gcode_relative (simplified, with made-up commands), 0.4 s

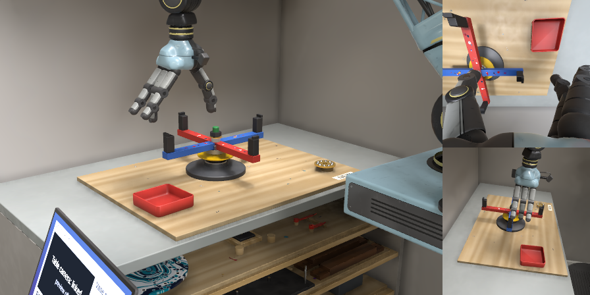R 686 270 222, 0 0 -100, 1 100 0, 149, tips 0 -87 176, 30 121 160, 0 85 179, -30 121 160. Camera -524 1038 559, 77 -57 -29, -59 -81 0

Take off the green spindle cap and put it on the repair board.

G91 G1 X9.1 Y-24.2 Z-5.8 A0.1 B0.2 C-3.2 S119.7
M100 (thumb) 0.0 10.2 -0.6
M100 (middle) 0.0 -14.0 -0.7
